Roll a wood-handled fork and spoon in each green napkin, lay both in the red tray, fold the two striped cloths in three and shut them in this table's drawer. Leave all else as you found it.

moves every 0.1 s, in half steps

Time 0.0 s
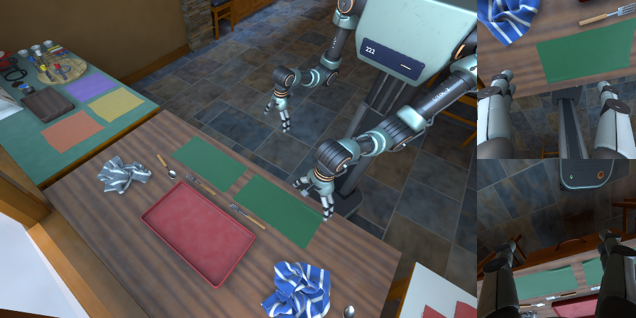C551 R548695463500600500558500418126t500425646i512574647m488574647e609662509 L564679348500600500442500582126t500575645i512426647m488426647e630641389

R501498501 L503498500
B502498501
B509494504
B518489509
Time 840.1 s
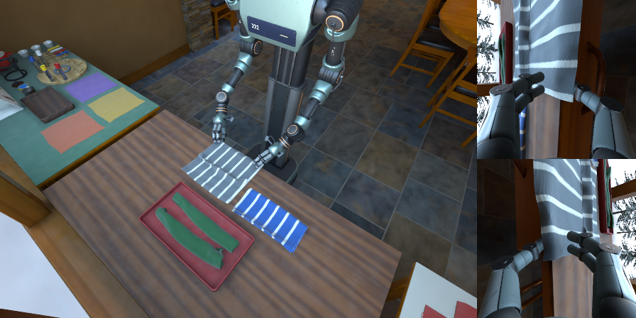C551 R477735467493557418460423449035t500473645i512525646m488525646e520654565 L527735427427560466540577550036t500527645i512474646m488474646e610653497

R501494502503500498500t500497502 L501494502503500498500t500491498i500506499m500507499
Rt500501500 L501496502503500498500t500501500i500500501m500500501
Lt500503501
R501498502 L500498500m500497501
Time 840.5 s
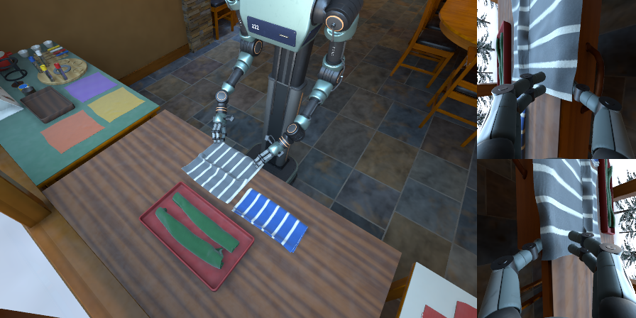C551 R477735467494558419460424449036t500473646i512526647m488526647e521654565 L527735428428562467541575551034t500526645i512475647m488475647e610653498

Li500499500m500498500
hold
hold
hold
R500500500
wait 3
L501498502502500499500t500497499i500502499m500502499
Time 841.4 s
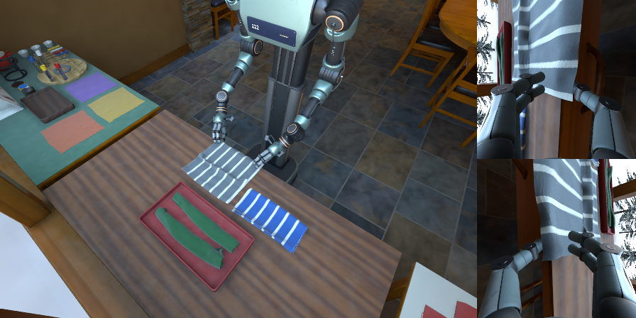C551 R478735467494558419460424449036t500473645i512526647m488526647e521654565 L527735428428561467541575551036t500527646i512474647m488474647e610653497

R501496504t500499500i500501500m500501500 L501496502503500498500t500494499i500505499m500505499
R502494506 L501496502503500498500t500497499i500502499m500503499
R502494506 L500496503503500498500t500492498i500506499m500506499
R502494503t500499500i500501500m500501500 L501496504503500498500t500499500i500501500m500501500
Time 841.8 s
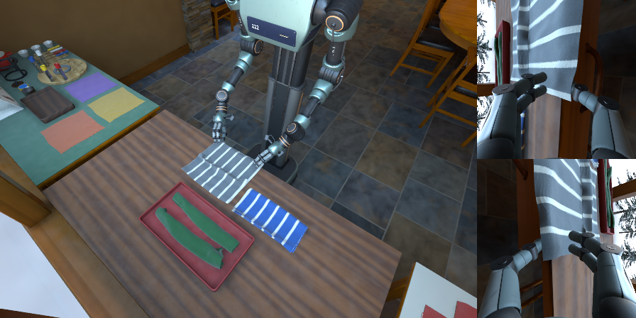C551 R478734468494558419460424449038t500472645i512527647m488527647e521654566 L527734428429563468542574553027t500522644i512478646m488478646e610653498

R504494505t500499500i500501500m500501500 L501494502503500498500t500494498i500505499m500505499
R504494505497502500500m500501500 L500494500505500496500t500502501i500499501m500499501
R504494505t500499500i500501500m500502500 L500494500t500495499i500503499m500504499
R504494505t500499500i500501500 L500492500t500501502i500501501m500501501
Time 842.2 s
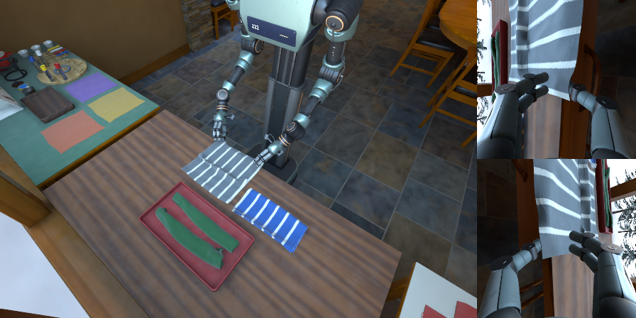C551 R478733469493557418459424450039t500471645i512528647m488528647e522653567 L528733428431566470544571555022t500519644i512480646m488480646e610653498

R502492503t500498500i500502500 L500490500t500499500i500502500m500502500
R502492503t500499500 L499488498t500493498i500507499m500507499
R504490505t500499500m500501500 L499490498t500497501i500503501m500504501
Rt500499500i500501500 L499492498i500503501m500503501
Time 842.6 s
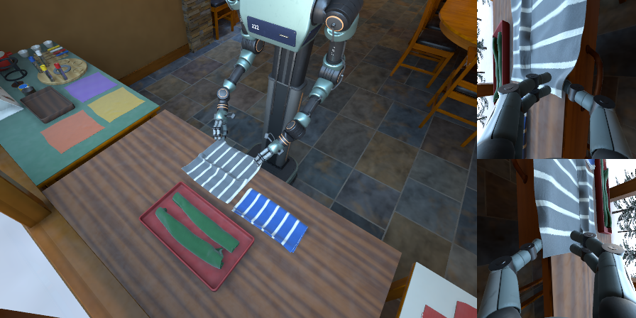C551 R479731469493557418459424450042t500470645i512529647m488529647e523652568 L527731428431566470544571555012t500514643i512485645m488485646e611653499

R502496503t500498500i500501500m500502500 L499494498t500501501i500500501m500500501
R501500502i500501500 Lt500492497i500507498m500507498
R500504500i500502500m500502500 Lt500499500i500501500m500501500
R499510498t500499500 L498500501t500495499i500504499m500505499
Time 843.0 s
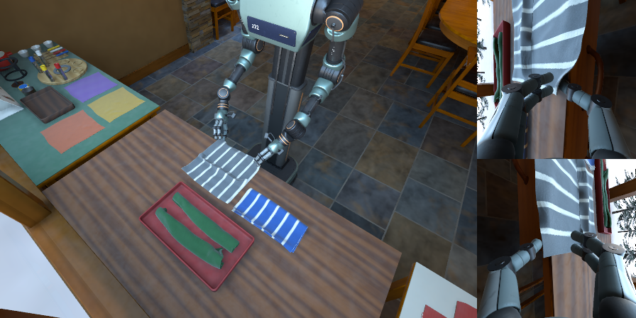C551 R479731470493557418459424450045t500468645i512530647m488531647e524652568 L527731428431566470544571555006t500511643i512488646m488489646e611653499

R497512500t500498500i500502500m500502500 L498502501t500501502i500501501m500501501
R498514501m500501500 L498504501t500499500i500501500m500502500
R500516500i500502500m500502500 L498504501t500492497i500507498m500507498
R500514500t500499500m500501500 Lt500483492i500514494m500513494
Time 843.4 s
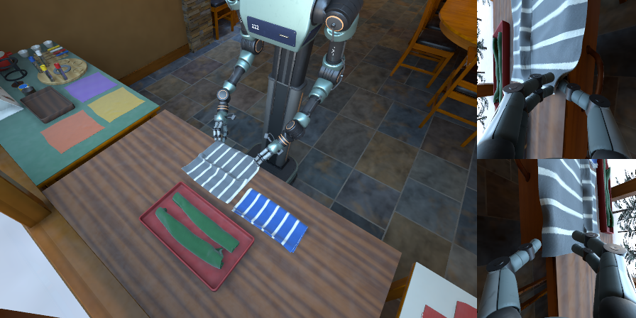C551 R479734470493557418459424450048t500467645i512532647m488532647e522653567 L527731428431566470544571555005t500511645i512489646m488490646e610653499

R499510498 L500502500t500482491i500515494m500514493
R498506497 Lm500512495
R495504494 Li500512495m500512495
R494502492
